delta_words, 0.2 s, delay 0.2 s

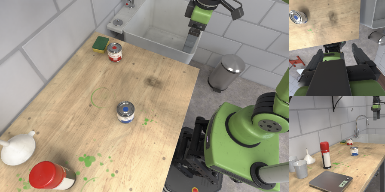R 192 374 453, 0 100 0, 38 0 92, 94. Camera 1578, 7 86 51, 100 -8 0

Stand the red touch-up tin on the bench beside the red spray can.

R left 19 down 12 away 11 tipaway 1 tipleft 2
